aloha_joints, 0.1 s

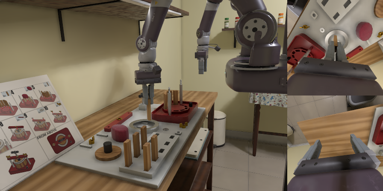R joints 43 23 21 108 0 28 -43, 323 -433 1029, 0 0 -100, 0 100 0, 94. L joints -5 25 30 99 -2 25 -48, 428 162 991, 0 1 -100, 81 59 1, 11. Torso joints 815. Base. Camera 80 936 1222, 42 -88 -24, -91 -42 -5
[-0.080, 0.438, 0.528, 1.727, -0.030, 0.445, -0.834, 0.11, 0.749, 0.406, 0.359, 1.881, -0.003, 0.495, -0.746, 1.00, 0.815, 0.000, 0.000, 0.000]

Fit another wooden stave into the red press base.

[-0.201, 0.487, 0.494, 1.653, -0.003, 0.498, -0.572, 0.00, 0.750, 0.406, 0.359, 1.881, 0.000, 0.496, -0.750, 1.00, 0.815, 0.000, 0.000, -0.001]
